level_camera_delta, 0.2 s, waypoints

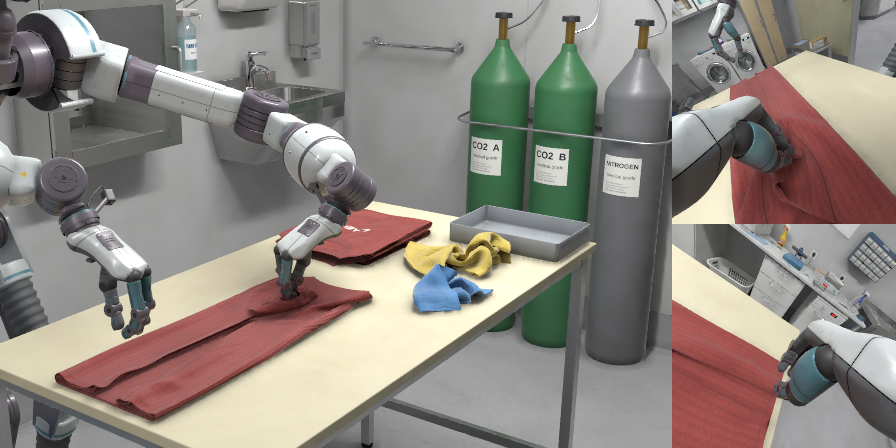R -353 630 1494, 0 100 -1, 81 0 -59, 19, tips 22 38 153, 30 77 154, 6 78 154. L -98 720 1891, -17 98 12, 66 2 75, 0, tips 20 -49 154, 32 -60 154, 6 -63 154. Base. Camera 764, 0 29 96, 100 0 0

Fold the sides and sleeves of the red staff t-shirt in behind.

R500499502499500499501t500499500i500501500m500499500 L501490501500500500501t504472489i497517492m501509496 B500500500
